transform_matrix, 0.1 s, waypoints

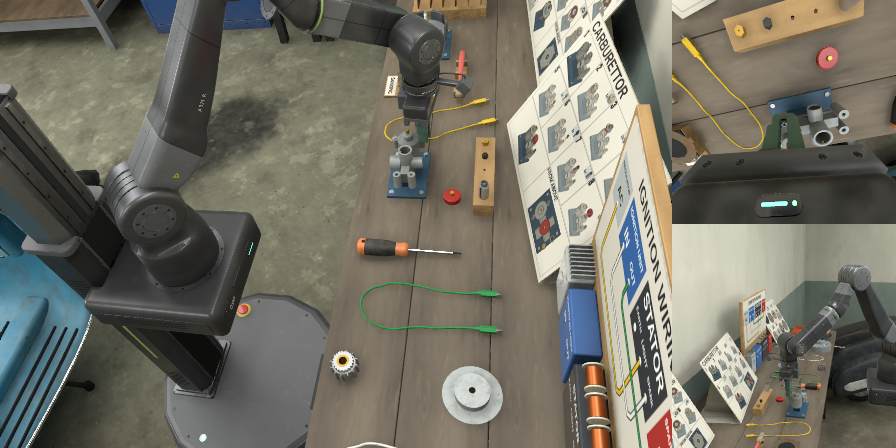R 515 317 917, 0 0 -100, -13 -99 0, 8. Base. Camera 635 -521 1732, -25 57 -78, 97 19 -18
matrix: 0.991 -0.135 -0.004 0.515 -0.135 -0.991 0.003 0.317 -0.004 -0.003 -1.000 0.917; gripper: 0.008
base: 0.000 0.000 0.000

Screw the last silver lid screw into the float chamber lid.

matrix: 0.652 -0.758 -0.004 0.513 -0.758 -0.652 0.000 0.313 -0.002 0.003 -1.000 0.917; gripper: 0.000
base: 0.000 0.000 -0.001
